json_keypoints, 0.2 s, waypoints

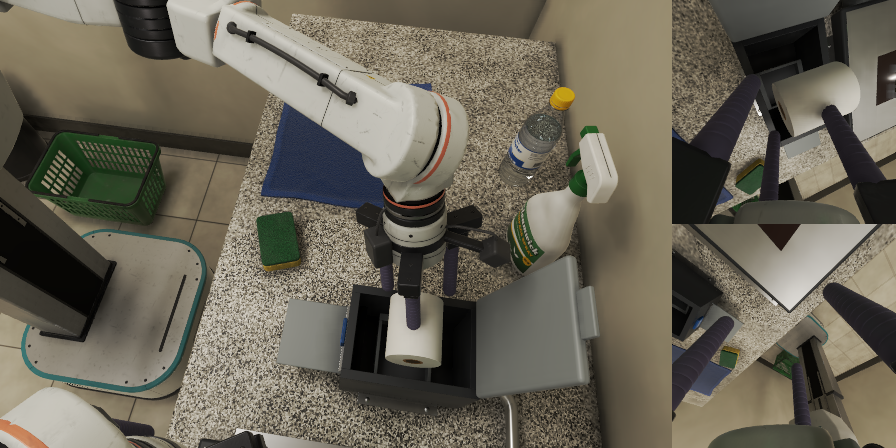R 608 -369 200, 0 0 -100, 0 -100 0, 116. L 815 -133 125, 20 -32 -93, -7 -95 31, 76. Camera 733 -330 677, -6 46 -88, 99 15 1
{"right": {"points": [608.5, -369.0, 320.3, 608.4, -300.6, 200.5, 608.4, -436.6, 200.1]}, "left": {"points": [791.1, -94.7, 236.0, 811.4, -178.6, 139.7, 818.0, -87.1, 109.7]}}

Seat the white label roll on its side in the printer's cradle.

{"right": {"points": [608.3, -368.6, 320.4, 608.3, -300.4, 200.6, 608.3, -436.4, 200.3]}, "left": {"points": [792.9, -93.8, 205.4, 813.5, -171.4, 107.1, 819.5, -93.0, 81.3]}}
